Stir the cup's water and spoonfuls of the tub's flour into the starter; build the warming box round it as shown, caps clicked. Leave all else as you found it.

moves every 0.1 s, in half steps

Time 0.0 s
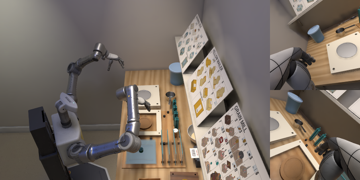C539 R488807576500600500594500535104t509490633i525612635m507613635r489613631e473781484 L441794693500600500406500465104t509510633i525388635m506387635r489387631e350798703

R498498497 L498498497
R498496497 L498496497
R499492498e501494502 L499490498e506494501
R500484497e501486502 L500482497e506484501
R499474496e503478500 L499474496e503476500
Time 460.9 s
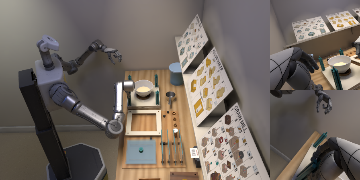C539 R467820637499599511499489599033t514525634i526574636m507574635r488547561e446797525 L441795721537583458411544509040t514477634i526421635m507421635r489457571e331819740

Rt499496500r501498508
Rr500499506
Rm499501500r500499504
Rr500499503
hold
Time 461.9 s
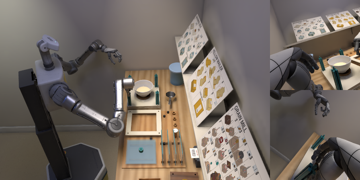C539 R467812636500599511499489599040t514522634i526578636m506579635r489543571e449792525 L441795721537583458411544509040t514477634i526421635m507421635r489457571e331819740

R510434474500520500500t502511500i500494500m500490500
R519452452498532501500t501504500i500493500m500495500
R530470431498538501500t501504500m500495500
R539482414498538501500t500501499i500497499m500498499
R543492403498536501500t501509498i499495498m500495498r500500498
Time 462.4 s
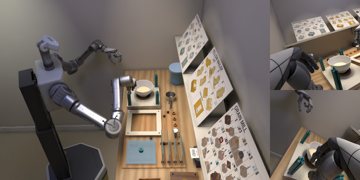C539 R474800622502599510527490596020t516532634i526568636m506568635r489543571e446785513 L441795721537583458411544509040t514477634i526421635m507421635r489457571e331819740

R545498402498534501500t500501500i500499500m500499500r500501500e459492431
R545502402498534501500t500503500i500498500m500498500
R545502402498534501500t500508498i499495499m500496499r500500498
R547502400497534500500t500499500i500501500m501500500r500499500
R547502400497532500500t499497501m500502501
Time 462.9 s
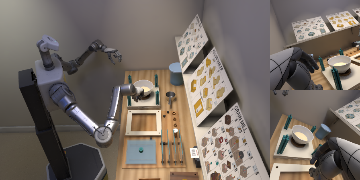C539 R486800595504600508557491582007t517540632i525563634m507564634r489544569e433781495 L441795720537583458411544509040t514477634i526421635m507421635r489457571e331819740

R545504402498532501500r500500502
R545504402498534501500
R545506402497532500500m500501500
R545506402497532500500
R545506402497534500500
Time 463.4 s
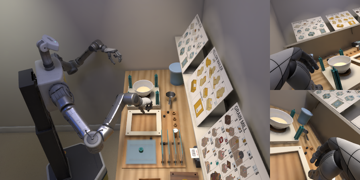C539 R499802567505600506579492561017t516534634i525567635m507568635r489543571e422775483 L441795720537583458411544509040t514477634i526421635m507421635r489457571e331819740

R546506403497534500500
R546506403497532500500
R543508403497532500500
R543510403497534500500
R545514404498536501500
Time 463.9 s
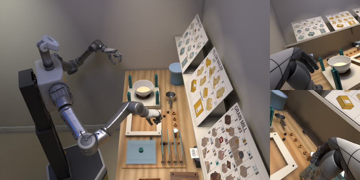C539 R512804540505600504594494533017t516534634i525567635m507568635r489544571e415772478 L441795720537583458411544509040t514477634i526421635m507421635r489457571e331819740

R544518410497536500500
R539526419496536501500
R528532438496534501500
R516534459497528500500
R508528478497520500500
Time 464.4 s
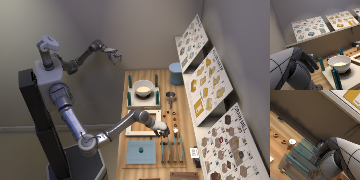C539 R522812520505600501600495503017t516534634i525567635m507568635r489544571e415776478 L441795720537583458411544509040t514477634i526421635m507421635r489457571e331819740

R504520489497512500500
R500510497499506498500
R497502500
hold
hold
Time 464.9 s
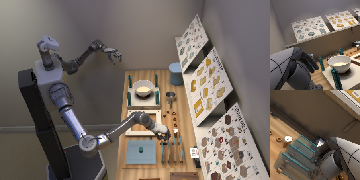C539 R523815519505600500600495497017t516534634i525567635m507568635r489544571e416778479 L441795720537583458411544509040t514477634i526421635m507421635r489457571e331819740

hold
R498498501
hold
R498496504
hold
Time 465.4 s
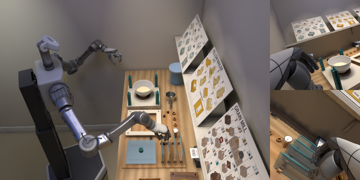C539 R523815519505600500600495497017t516534634i525567635m507568635r489544571e416779479 L441795720537583458411544509040t514477634i526421635m507421635r489457571e331819740

hold
hold
R496512501
R496526501
R497532500
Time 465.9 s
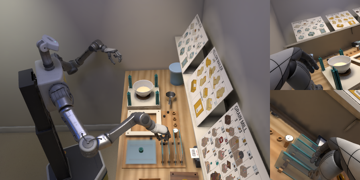C539 R523817519505600500600495497017t516534634i525567635m507568635r489544571e415780480 L441795720537583458411544509040t514477634i526421635m507421635r489457571e331819740

R498532501
R497528502
R497522502
R497510500
R497500500
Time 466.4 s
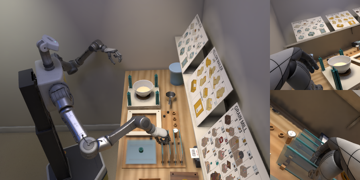C539 R523825519505600500600495497017t516534634i525567635m507567635r489544571e415784481 L441795720537583458411544509040t514477634i526421635m507421635r489457571e331819740

hold
Rt500502500i500499500m500499500
Rt501505500i500496500m500496500
hold
Rt501505500i500495500m500495500
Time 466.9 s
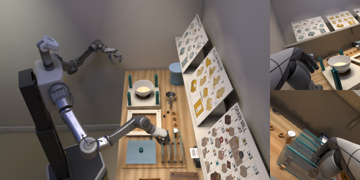C539 R523825519505600500600495497010t516538634i525564635m507564635r489544571e415784481 L441795720537583458411544509040t514477634i526421635m507421635r489457571e331819740

Rt501504500i500495500m500495500
Rt501504500i500495500m500495500
Rt501504500i500495500m500495500
Rt500502500i500495500m500495500
Rt500503499i500498499m500499499
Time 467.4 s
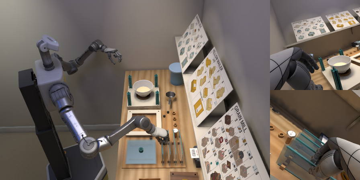C539 R523824519505600500600495497001t517541635i526558636m507558636r489544571e415784481 L441795720537583458411544509040t514477634i526421635m507421635r489457571e331819740

Rt501511496i499496498m500497498r500500498
Rt502518493i498495497m500495496r500500497
Rt502518493i498493497m499493496r500500497
Rt502517494i498491497m499492496r500500497
Rt501516494r500500497
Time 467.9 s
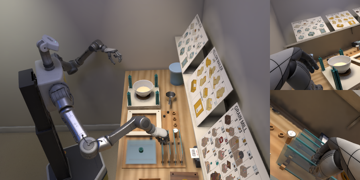C539 R523825519505600500600495497000t517543634i526559635m507559635r489544568e415784481 L441795720537583458411544509040t514477634i526421635m507421635r489457571e331819740

Rt501516494r500500497
Rt501516494r500500497
Rt501516494r500501497
Rt501516494r500501497
Rt501516494r500501497
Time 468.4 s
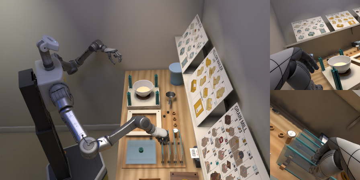C539 R523825519505600500600495497000t517543634i526558636m507558635r489544563e415784481 L441795720537583458411544509040t514477634i526421635m507421635r489457571e331819740

Rt501516494
R497496500t501516494r500501498
Rt501516494
Rt501516494r500502499
Rt501516494
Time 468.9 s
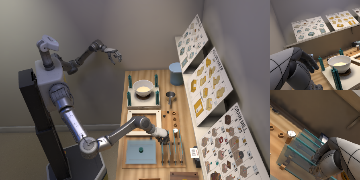C539 R523825519505600500600495497000t517543634i526558636m507558635r489546560e415784481 L441795720537583458411544509040t514477634i526421635m507421635r489457571e331819740

Rt501516494
R496486501t501516494
R496470501t501516494
R497450500t501516494
R498432501t501516494
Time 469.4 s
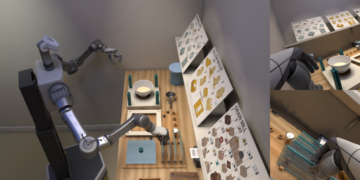C539 R522819519505600500600495497000t517543634i526558636m507558635r489547560e415781480 L441795720537583458411544509040t514477634i526421635m507421635r489457571e331819740

R497414502t501516494
R495398504t501516494i498491496
R494396522500492500500t501516494
R489410551500478500500t501516494
R486428577500470500500t501516494
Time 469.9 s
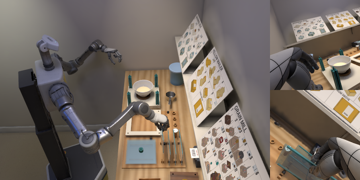C539 R522795525506600500600494505000t517543634i526558635m507558635r489547560e419769479 L441795720537583458411544509040t514477634i526421635m507421635r489457571e331819740

R482446595500468500500t501516494
R481462603501470502500t501516494
R479472607501472502500t501516494
R481478609500472500500t501516494
R479482610500474500500t501516494
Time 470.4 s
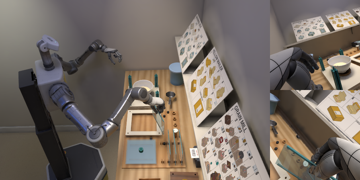C539 R518785552505600501595495532000t517543634i526558635m507558635r489547560e430768487 L441795720537583458411544509040t514477634i526421635m507421635r489457571e331819740

R479482610503474500500t501516494
R481484609503474500500t501516494
R481486609500474500500t501516494
R481486609500474500500t501516494
R479486607503476500500t501516494
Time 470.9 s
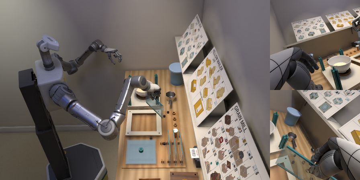C539 R513782582504600502584496554000t517543634i526558635m507558635r489547560e443770502 L441795720537583458411544509040t514477634i526421635m507421635r489457571e331818740

R478486608503476500500t501516494
R479488607502474499500t501516494
R481488609502474499500t501516494m500493497
R481488609502476499500t501516494
R481488609502476499500t501516494
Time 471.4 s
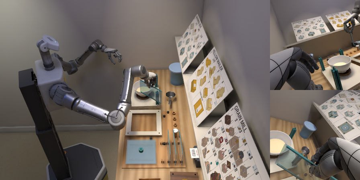C539 R508779613504600503569495572000t517543634i526558635m507558635r489547560e455771523 L441795720537583458411544509040t514477634i526421635m507421635r489457571e331819740

R479490607502474499500t501516494
R481490606502474499500t501516494
R481490606502476499500t501516494
R479490607503476500500t501516494
R479492607501474502500t501516494
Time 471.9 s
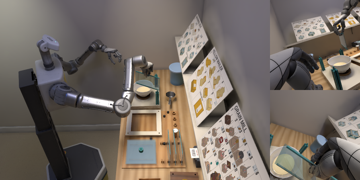C539 R504777640503600504552495585000t517543634i526558635m508558635r489547560e462769546 L441795721537583458411544509040t514477634i526421635m507421635r489457571e331819740

R481494606502474499500t501516494
R481494606502474499500t501516494
R480496604502474499500t501516494
R481500603502474499500t501516494
R483510602502472499500t501516494
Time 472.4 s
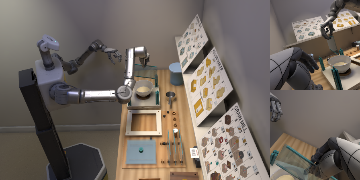C539 R499777673501600504526496596000t517543634i526558635m508558635r489547560e463764573 L441795721537583458411544509040t514477634i526421635m507421635r489457571e331819740

R483520592502470499500t501516494
R487530574504472499500t501516494
R491532550504478499500t501516494
R496526528502484499500t501516494
R499516511502492499500t501516494
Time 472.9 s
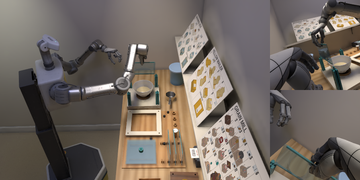C539 R496784692500600504503496600000t517543634i526558635m508558635r489547560e459762591 L441796721537583458411544509040t514477634i526421635m507421635r489457571e331819740

R497506502t501516494
R498500497t502516494m499492496
Rt502516494
Rt502516494
Rt502516494
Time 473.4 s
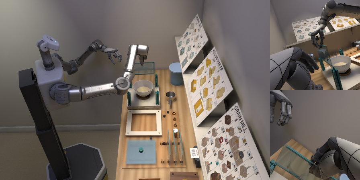C539 R496785693500600505502495600000t517543634i526558635m508558635r489547560e459763591 L441795721537583458411544509040t514477634i526421635m507421635r489457571e331819740

Rt502516494
R499498493t502516494
R498498491t502516494
hold
hold
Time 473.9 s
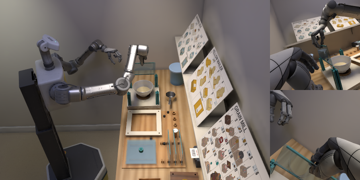C539 R496786692500600505503495600000t517543634i526558635m508558635r489547560e459763591 L441795721537583458411544509040t514477634i526421635m507421635r489457571e331819740

hold
R496506495502500499500
R495512494503502498500
R495514494503502498500
R495510494
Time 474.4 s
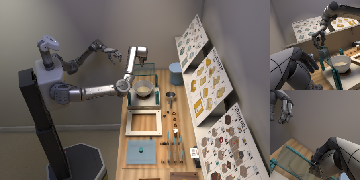C539 R496788692502600507503493600000t517543634i526558635m508558635r489547560e459766589 L441795721537583458411544509040t514477634i526421635m507421635r489457571e331819740

R496508495
R498508497
R498508497
R499508496
hold
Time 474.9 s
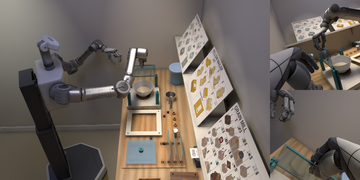C539 R496791692502600507503493600000t517543634i526558635m508558635r489547560e459768588 L441795721537583458411544509040t514477634i526421635m507421635r489457571e331819740

hold
hold
R498512497
R498530497
R498544497
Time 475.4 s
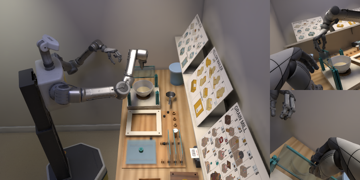C539 R496795692502600507503493600000t517543634i526558635m508558635r489547560e458770588 L441795721537583458411544509040t514477634i526421635m507421635r489457571e331819740

R498550497
R498552497
R498552497
R498552497
R499550496
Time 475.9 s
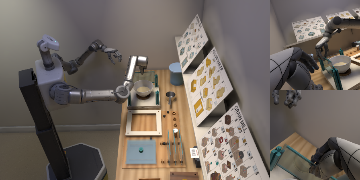C539 R496808692502600507503493600000t517543634i526558635m508558635r489547560e456779587 L441795721537583458411544509040t514477634i526421635m507421635r489457571e331819740

R499542496
R498534497
R498524497
R498514497
R498506497
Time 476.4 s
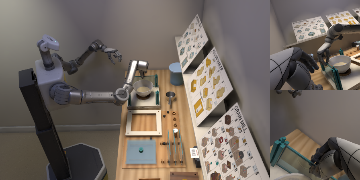C539 R496819692502600507503493600000t517543634i526558635m508558635r489547560e455784587 L441795721537583458411544509040t514477634i526421635m507421635r489457571e331819740

R498502497t502512496i498494498m499494497
Rt501504499i499498499m500498499
Rt500499500i500501500m500501500
hold
Rt500499500i500501500m500501500
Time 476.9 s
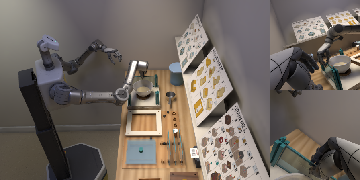C539 R496819692502600507503493600001t517541634i526559635m508559635r489547560e455784587 L441795721537583458411544509040t514477634i526421635m507421635r489457571e331819740

Ri500501500m500501500
Rt500497500i500503500m500503500
Rt499494500i500506500m500506500r500499503
Rr500497506
Rt500497500m499503500r500497507
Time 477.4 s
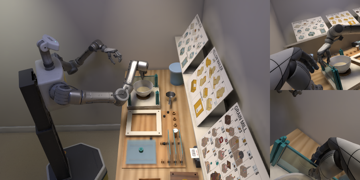C539 R496819692502600507503493600012t516536634i526564635m508565635r489546563e455784587 L441795721537583458411544509040t514477634i526421635m507421635r489457571e331819740

Rr500498507
Rr500499505
hold
Rr500500502
hold
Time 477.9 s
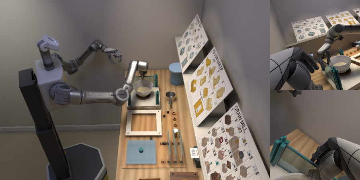C539 R496819692502600507503493600014t516535634i526566635m507566635r489543571e455784587 L441795721537583458411544509040t514477634i526421635m507421635r489457571e331819740

R498494497
R498478497e506484501
R499460496502502499500t500498500i500502500m500502500
R502440483500508500500
R506430465500516500500
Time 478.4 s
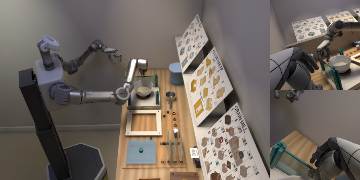C539 R496814691502600507505493600016t516535634i526567635m507567635r489543571e457780585 L441795721537583458411544509040t514477634i526421635m507421635r489457571e331819740

R511436436500524500500
R517450411500530500500
R520468398498530501500
R522482394500528503500
R522490392500526503500
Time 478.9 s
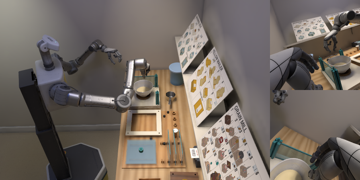C539 R500800671504600506529493595018t516533634i526568635m507568635r489543571e460781564 L441795720537583458411544509040t514477634i526421635m507421635r489457571e331819740

R522494392498524501500
R522496392498524501500
R521498390498524501500
R522500392498524501500
R524500390500524503500
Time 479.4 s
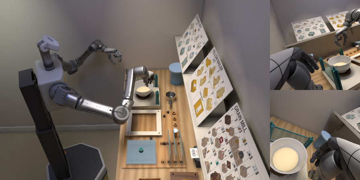C539 R507799639505600505553493585018t516533634i526568635m507568635r489543571e457784541 L441795721537583458411544509040t514477634i526421635m507421635r489457571e331819740

R524502390500524503500
R522502392498524501500
R521500393500524500500
R521500393500524500500
R522502394498524501500
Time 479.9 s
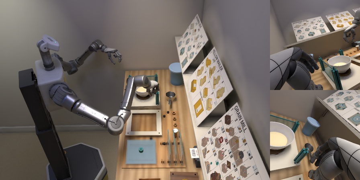C539 R513799609505600505571493570018t516533634i526568635m507568635r489543571e449785519 L441795720537583458411544509040t514477634i526421635m507421635r489457571e331819740

R522502394498524501500
R523502393498524501500
R522502394498524501500
R521502393498524501500
R521502393499524498500e468482449
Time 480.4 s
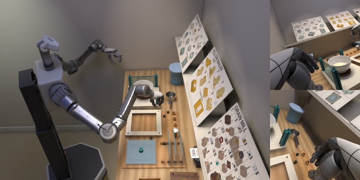C539 R519800580505600504585494553018t516533634i526568635m507568635r489543571e440782503 L441795720537583458411544509040t514477634i526421635m507421635r489457571e331819740

R522504394499524498500
R522504394498526501500
R520504396498526501500
R520506396500524500500
R520508396500524500500
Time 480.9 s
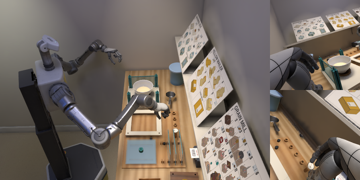C539 R526802551505600502595494531018t516533634i526568635m507568635r489543571e430778490 L441795720537583458411544509040t514477634i526421635m507421635r489457571e331819740

R520512396497526500500
R520518398497528500500
R518526405500528500500
R515536422500526500500
R512538440497524500500
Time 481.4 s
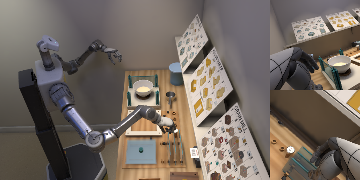C539 R531809524505600501600495507018t516533634i526568635m507568635r489543571e424778485 L441795720537583458411544509040t514477634i526421635m507421635r489457571e331819740

R508534461497518500500
R503526478499512498500
R498512491499506498500
hold
hold
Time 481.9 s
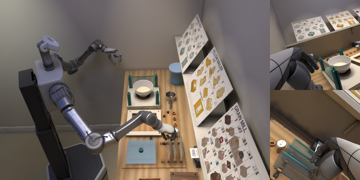C539 R533815518505600500600495497018t516533634i526568635m507568635r489543571e423781485 L441795720537583458411544509040t514477634i526421635m507421635r489457571e331819740

hold
hold
hold
R498498504
R496498505
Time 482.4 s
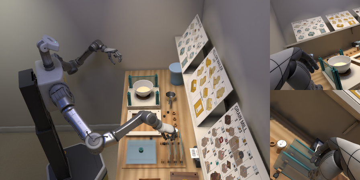C539 R533815518505600500600495497018t516533634i526568635m507568635r489543571e423781485 L441795720537583458411544509040t514477634i526421635m507421635r489457571e331819740

hold
hold
R497510502
R497524502
R498532501
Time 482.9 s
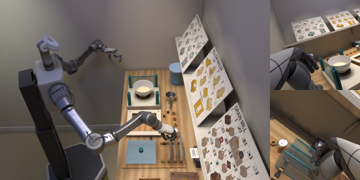C539 R533817519505600500600495497018t516533634i526568635m507568635r489543571e423782486 L441795720537583458411544509040t514477634i526421635m507421635r489457571e331819740

R497532500
R496528501
R496522501
hold
R498502501
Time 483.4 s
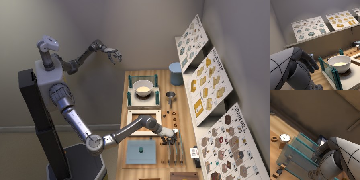C539 R532824519505600500600495497018t516533634i526568635m507568635r489543571e422786487 L441795720537583458411544509040t514477634i526421635m507421635r489457571e331819740

hold
Rt501504500i500497500m500497500
Rt501505500i500495500m500495500
Rt501505500m500495500
Rt501504500i499495500m500495500
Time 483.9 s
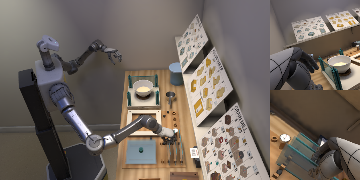C539 R533825519505600500600495497009t516538634i526564635m507563635r489543571e422786487 L441795720537583458411544509040t514477634i526421635m507421635r489457571e331819740

Rt501504500i499495500m500495500
Rt501504500i500495500m500495500
Rt501504500i500494500m500495500
Rt500502499i500499499m500499499
Rt501509497i499496498m500497498r500500498
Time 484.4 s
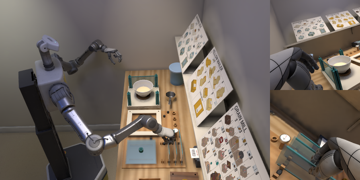C539 R533824519505600500600495497001t517540635i526558636m507558636r489543571e422786487 L441795720537583458411544509040t514477634i526421635m507421635r489457571e331819740

Rt502516494i498494497m499494496r500500497
Rt502517494i498493497m499493496r500500497
Rt501516494i498492497m499492496r500500497
Rt501515494r500500497
Rt501515494r500500497
